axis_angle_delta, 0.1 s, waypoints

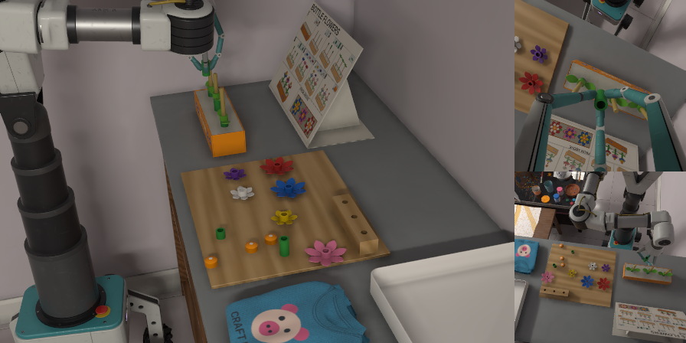R 447 139 1018, 0 0 -100, 0 100 0, 15, tips 0 -13 199, 12 7 199, -13 7 199. Base. Camera 401 -1555 1709, 8 85 -52, 99 -13 -5

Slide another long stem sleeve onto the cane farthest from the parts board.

position: 0.8 9.2 1.5; rotation: 0.58 -0.37 0.73 0.6; gripper: 0.1; thumb: 0.0 1.0 -0.3; index: -1.3 -0.6 -0.5; middle: 1.4 -0.9 -0.6
base: 0.0 -0.1 0.0
